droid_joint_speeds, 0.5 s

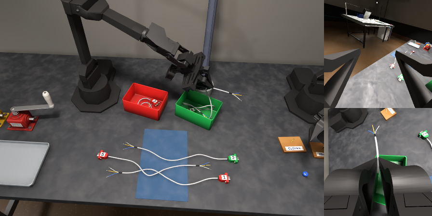R joints 76 1 111 21 27 172, 146 3 970, 1 69 -72, 93 -27 -24, 2. L joints 8 -10 143 121 52 48, 411 284 1003, 63 -77 -13, -75 -64 15, 66. Camera 770 -137 1561, -65 -4 -76, -6 100 1

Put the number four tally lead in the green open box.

[-0.02, -0.07, 0.34, 0.17, 0.31, -0.08, 1.00, 0.00, 0.00, 0.00, 0.00, 0.00, 0.00, 0.00]
